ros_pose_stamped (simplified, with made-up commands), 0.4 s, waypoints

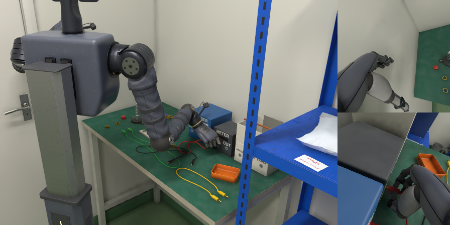R 435 -461 29, 29 -21 -93, -56 -83 1, 0, tips 17 37 105, 18 58 107, 7 45 63, -10 43 56, -22 42 51. L 560 253 404, 0 0 -100, -100 0 0, 96, tips 15 12 123, 21 -106 124, 4 -106 125, -13 -107 122, -28 -104 102. Base. Camera -917 -641 785, 88 27 -39, 29 -96 0
right_pose: {position: {x: 0.4348, y: -0.4609, z: 0.0290}, orientation: {x: 0.940, y: -0.290, z: 0.172, w: 0.056}}
right_gripper: {position: 0.0000}
right_thumb: {thumb_x: 0.0174, thumb_y: 0.0368, thumb_z: 0.1051}
right_index: {index_x: 0.0185, index_y: 0.0584, index_z: 0.1065}
right_middle: {middle_x: 0.0067, middle_y: 0.0449, middle_z: 0.0630}
right_ring: {ring_x: -0.0100, ring_y: 0.0426, ring_z: 0.0561}
right_little: {little_x: -0.0217, little_y: 0.0421, little_z: 0.0511}
left_pose: {position: {x: 0.5596, y: 0.2525, z: 0.4039}, orientation: {x: -0.707, y: 0.707, z: 0.000, w: 0.000}}
left_gripper: {position: 0.0960}
left_thumb: {thumb_x: 0.0150, thumb_y: 0.0120, thumb_z: 0.1231}
left_index: {index_x: 0.0211, index_y: -0.1057, index_z: 0.1242}
left_middle: {middle_x: 0.0040, middle_y: -0.1062, middle_z: 0.1253}
left_ring: {ring_x: -0.0126, ring_y: -0.1069, ring_z: 0.1215}
left_little: {little_x: -0.0281, little_y: -0.1044, little_z: 0.1022}
base: {forward: 0.0000, left: 0.0000, turn_left: 0.000}

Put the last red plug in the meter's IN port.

right_pose: {position: {x: 0.4483, y: -0.4688, z: 0.0297}, orientation: {x: 0.918, y: -0.351, z: 0.170, w: 0.070}}
right_thumb: {thumb_x: 0.0209, thumb_y: 0.0569, thumb_z: 0.0931}
right_index: {index_x: 0.0230, index_y: 0.0385, index_z: 0.0926}
right_middle: {middle_x: 0.0067, middle_y: 0.0450, middle_z: 0.0631}
right_ring: {ring_x: -0.0106, ring_y: 0.0421, ring_z: 0.0565}
right_little: {little_x: -0.0212, little_y: 0.0419, little_z: 0.0510}
left_pose: {position: {x: 0.5606, y: 0.2520, z: 0.4035}, orientation: {x: -0.707, y: 0.707, z: 0.000, w: 0.000}}
